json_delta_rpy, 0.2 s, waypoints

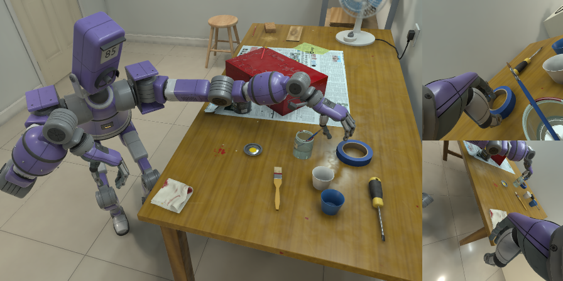R 562 -71 102, 11 -22 -97, 13 97 -20, 31, tips 15 24 124, 21 70 126, 4 70 125, -12 70 122. L 711 666 64, 24 18 -95, -83 -48 -30, 38, tips 15 -21 124, 21 -73 125, 4 -74 126, -12 -74 122. Camera 1293 -64 767, -71 32 -63, 45 89 -6

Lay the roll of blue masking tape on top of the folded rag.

{"right": {"position": {"x": 0.1, "y": -0.2, "z": -0.1}, "thumb": {"thumb_x": 0.0, "thumb_y": 0.1, "thumb_z": 0.0}, "index": {"index_x": -0.2, "index_y": 0.3, "index_z": 0.0}, "middle": {"middle_x": -0.3, "middle_y": 0.7, "middle_z": 0.1}, "ring": {"ring_x": -0.5, "ring_y": 0.8, "ring_z": 0.3}}, "left": {"position": {"x": 11.3, "y": 3.1, "z": -1.2}, "rotation": {"roll": -1.5, "pitch": -4.9, "yaw": 2.0}, "grip": 0.39, "thumb": {"thumb_x": 0.1, "thumb_y": 0.6, "thumb_z": 0.9}, "index": {"index_x": 0.0, "index_y": 0.6, "index_z": 0.0}, "middle": {"middle_x": 0.0, "middle_y": 1.2, "middle_z": -0.5}, "ring": {"ring_x": 0.0, "ring_y": -0.4, "ring_z": 0.0}}}
